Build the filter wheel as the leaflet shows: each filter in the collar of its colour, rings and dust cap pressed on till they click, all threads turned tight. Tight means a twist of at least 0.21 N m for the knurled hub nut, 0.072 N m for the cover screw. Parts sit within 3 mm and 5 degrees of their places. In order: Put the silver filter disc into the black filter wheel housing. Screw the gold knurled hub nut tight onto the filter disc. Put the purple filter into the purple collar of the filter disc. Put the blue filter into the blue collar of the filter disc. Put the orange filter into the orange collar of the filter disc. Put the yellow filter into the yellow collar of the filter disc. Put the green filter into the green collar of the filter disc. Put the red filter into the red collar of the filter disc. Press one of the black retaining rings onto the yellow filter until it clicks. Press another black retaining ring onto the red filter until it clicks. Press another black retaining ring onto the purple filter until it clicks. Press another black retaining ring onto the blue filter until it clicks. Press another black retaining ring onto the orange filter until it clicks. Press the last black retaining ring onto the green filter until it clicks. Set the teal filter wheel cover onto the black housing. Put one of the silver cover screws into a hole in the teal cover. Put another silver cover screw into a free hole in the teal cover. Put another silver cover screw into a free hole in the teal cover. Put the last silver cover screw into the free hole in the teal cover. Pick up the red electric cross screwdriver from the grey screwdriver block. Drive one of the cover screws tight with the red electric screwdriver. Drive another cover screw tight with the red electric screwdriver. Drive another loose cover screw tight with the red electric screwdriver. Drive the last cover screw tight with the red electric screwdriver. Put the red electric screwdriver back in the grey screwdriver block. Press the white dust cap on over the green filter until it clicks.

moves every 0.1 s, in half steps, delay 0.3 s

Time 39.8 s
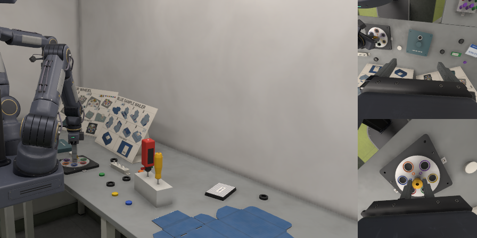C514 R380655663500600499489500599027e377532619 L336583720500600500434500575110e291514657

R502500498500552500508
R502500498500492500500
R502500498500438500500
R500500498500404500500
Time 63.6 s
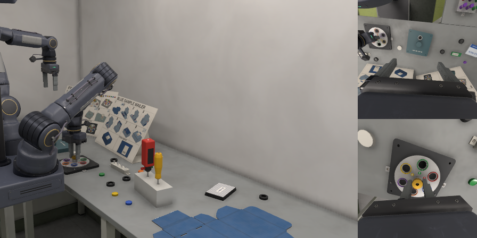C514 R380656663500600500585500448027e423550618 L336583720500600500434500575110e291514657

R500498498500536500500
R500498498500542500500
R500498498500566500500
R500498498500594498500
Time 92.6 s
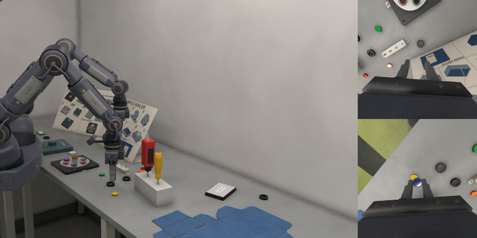C514 R436650592500600500494500600024e390531571 L432631680500600500489500599041e366530691

R425500580501494502500
R426500581500494500500
R426498581502494499500
R425498582
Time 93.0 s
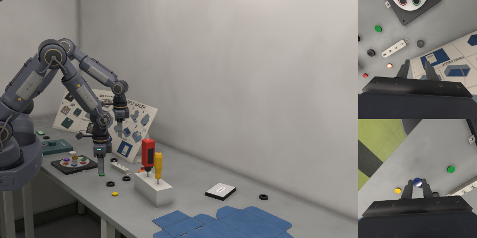C514 R421650609500600500490500600024e385527582 L432631680500600500489500599041e366530691

R426498581501496502500
R426498581500494500500
R426500581500494500500
R427502578500494500500
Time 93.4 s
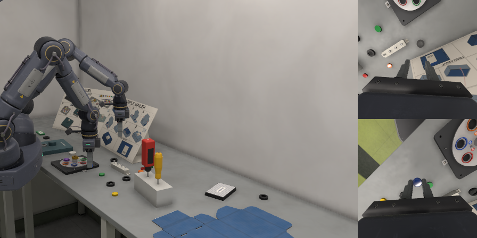C514 R406650626500600500487500599024e378525593 L432631680500600500489500599041e366530691

R432504575501494502500
R447506558
R463508538502498499500
R479508519
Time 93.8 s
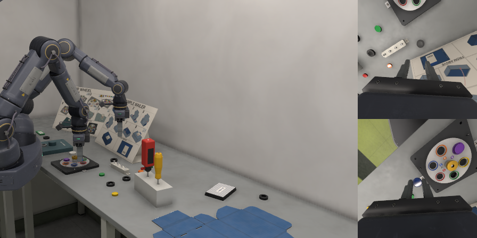C514 R391650643500600499483501598024e370526606 L432631680500600500489500599041e366530691

R492502505
R499500498501500502500
hold
hold
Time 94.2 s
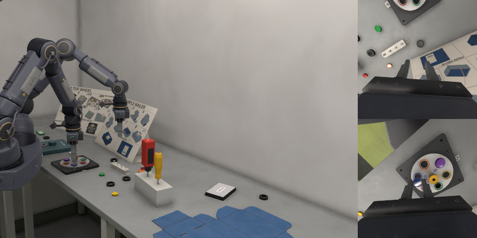C514 R382652652500600500480500598024e366527613 L432631680500600500489500599041e366530691

hold
R499498498
hold
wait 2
R499516498
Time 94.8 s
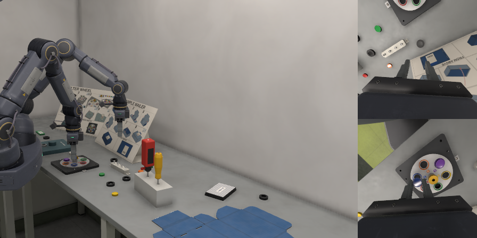C514 R382652652499600500480500598024e367527612 L432631680500600500489500599041e366530691

R499532498
R501534497
R499524498
R499514498
hold
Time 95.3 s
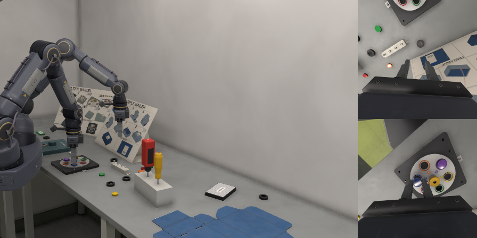C514 R382656652499600500480500598024e367529615 L432631680500600500489500599041e366530691

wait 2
R498502497
R496506498
hold
R499502498
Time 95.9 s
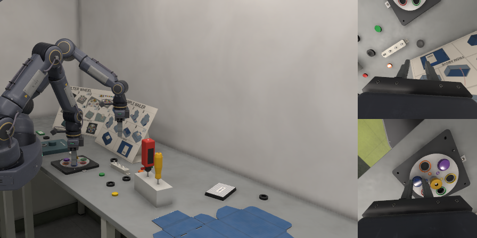C514 R383659652500600500480500598024e369532617 L432631680500600500489500599041e366530691

hold
hold
R499498498499500498510
R499498498499500498506
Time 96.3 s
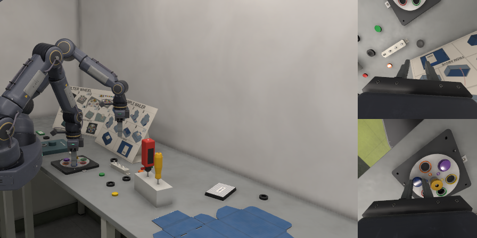C514 R383660652500600500480500598024e369532617 L432631680500600500489500599041e366530691

hold
hold
R497496499
R497476499
R497458499 L500500496
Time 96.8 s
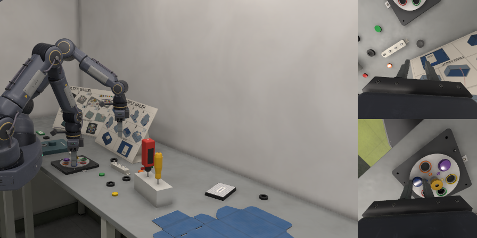C514 R383660652500600500480500598033e368532618 L432631680500600500489500599041e366530691

R499462498 L511504481500504500500
R501476494500498500511 L528508463500506500500
R514476481 L546514446500510500500
R528470463 L557520434500514500500
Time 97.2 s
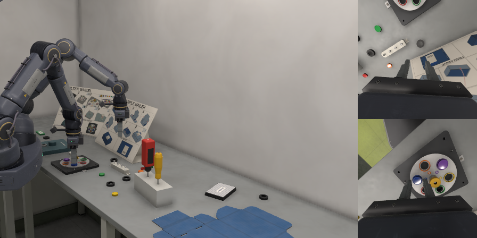C514 R383655652500600500481500598030e367529615 L432631680500600500489500599041e366530691

R547478441 L562524426500516500500
R560490428 L562526426502516499500
R569498419 L561532429502516499500
R568502418 L558542431499516498500
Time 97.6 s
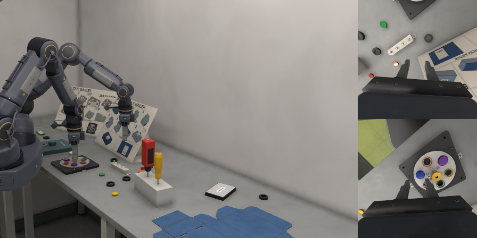C514 R386650649500600500480500598041e367526609 L441634671500600500496500600041e374536685

R569506419 L551554439499514498500
R568506420e546510442 L541560449499512498500
R568506420e543512441 L527556468500510500500
R566506421 L514542484
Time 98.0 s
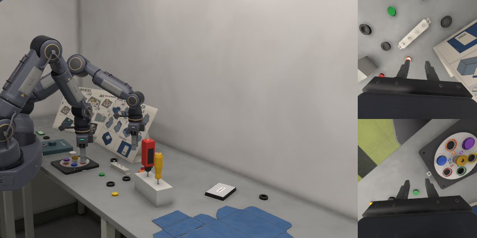C514 R399649633500600500480500598041e375525598 L454641656500600500507500600041e386549675

R567506423 L504522495501502497500
R568506420
R566506421
R568506420
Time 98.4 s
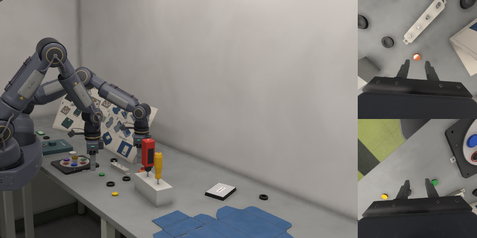C514 R414651617500600500480500598041e383527586 L461652648499600500514500599041e392561669

R565506424
R562506426
R552504440
R536500460
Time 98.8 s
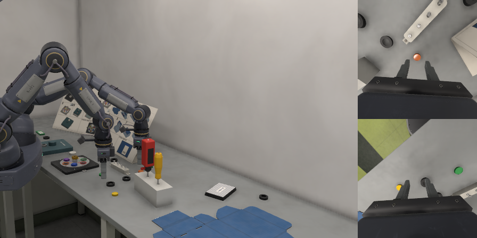C514 R428652600500600500480500598041e389530575 L461653648500600500514500599041e392562669

R517500479
hold
R498498501
hold
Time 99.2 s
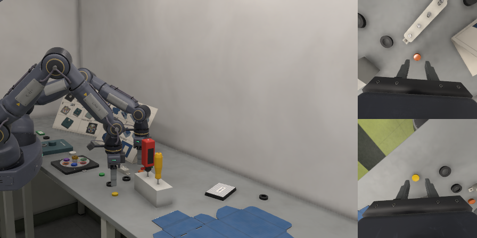C514 R440653587500600500480500598041e394534567 L461653648500600500514500599041e392561669

L497502499
L497516499
L497532499
L498540501
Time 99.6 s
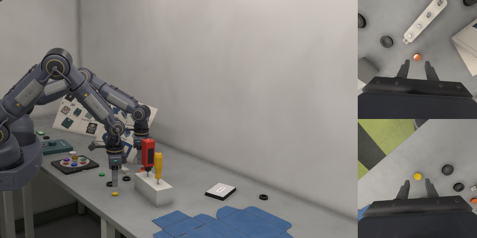C514 R441653586500600500480500598041e394534567 L461653648500600500514500599041e392561669

L498538501
L497532499
L497524499
L497514499
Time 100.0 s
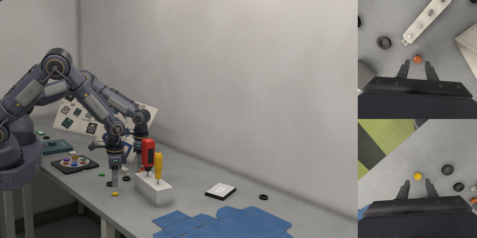C514 R441653586500600500480500598041e394534567 L461659648500600500514500599041e393565669

hold
hold
L497498499500500500478
hold
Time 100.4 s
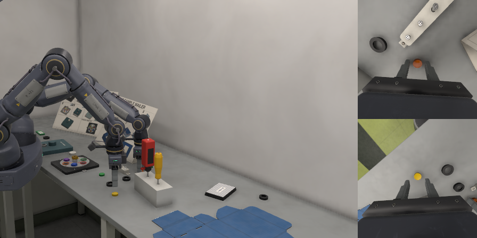C514 R441653586500600500480500598041e394534567 L461665648500600500514500599041e395568668

hold
hold
hold
hold
L497498502500500500494
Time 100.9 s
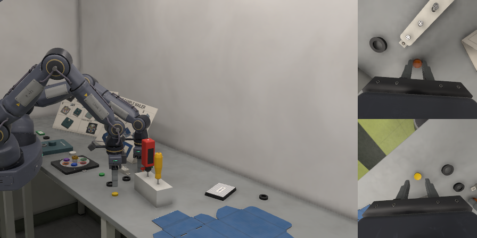C514 R441653586500600500480500598041e394534567 L461665648500600500514500599024e395568668

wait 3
L498482501
L496462500500502500500
L477438501500510500500
L450426504500518500500
L426430507500522500500
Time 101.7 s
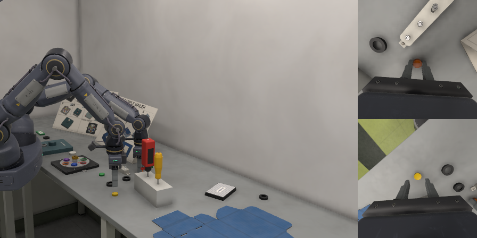C514 R441653586500600500480500598041e394534567 L461664648500600500514500599024e394567668

L408442509498524501500
L398460511499524503500
L391472511501524502500e446432538
L388486511500524500500e446442535
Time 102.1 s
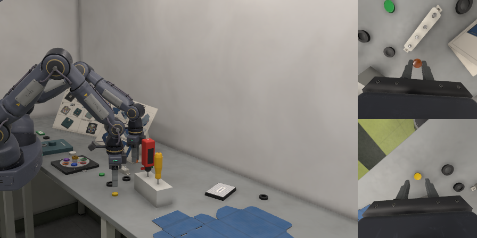C514 R441653586500600500480500598041e394534567 L452650648501600500525500597024e388552672

L388496511500522500500
L388504511501522502500
L387508509501524502500
L388510511499522503500
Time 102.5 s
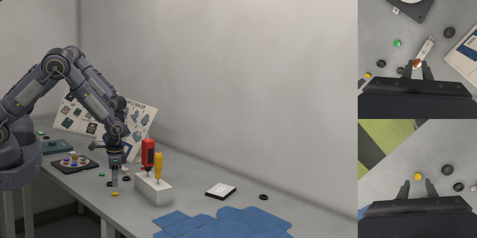C514 R441653586500600500480500598041e394534567 L431644651501600500541500591024e376536680

L386512512498522501500
L388512511500522500500
L388512511500524500500
L388514511501524502500
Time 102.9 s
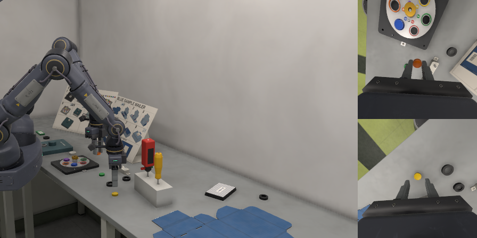C514 R441653586500600500480500598041e394534567 L407646652500600500556500583024e365528683

L394516509501522502500
L414518508501516502500
L443516504500510500500
L471510502498506501500
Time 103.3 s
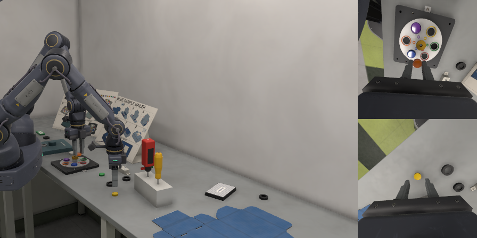C514 R440653586500600500480500598041e394534567 L385648655500600500569500573024e357522684

hold
L498500501500500500500
hold
hold
